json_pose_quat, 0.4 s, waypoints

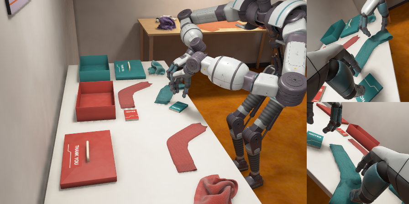R 568 -140 67, 20 3 -98, 97 15 20, 55, tips 21 20 153, 30 96 155, 5 96 155. L 650 100 92, 1 -1 -100, -34 94 -1, 41, tips 21 -28 154, 30 -88 155, 6 -89 155. Base. Camera 1267 1401 789, -29 -83 -47, -95 32 2
{"right": {"position": [0.568, -0.140, 0.067], "rotation": [0.068, 0.647, 0.756, 0.076], "gripper": 0.055, "thumb": [0.021, 0.020, 0.153], "index": [0.030, 0.096, 0.155], "middle": [0.005, 0.096, 0.155]}, "left": {"position": [0.650, 0.100, 0.092], "rotation": [0.003, -0.172, 0.985, -0.005], "gripper": 0.041, "thumb": [0.021, -0.028, 0.154], "index": [0.030, -0.088, 0.155], "middle": [0.006, -0.089, 0.155]}, "base": [0.000, 0.000, 0.000]}

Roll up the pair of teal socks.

{"right": {"position": [0.529, -0.146, 0.057], "rotation": [0.106, 0.658, 0.737, 0.111], "gripper": 0.056, "thumb": [0.021, 0.021, 0.153]}, "left": {"position": [0.651, 0.098, 0.092]}}
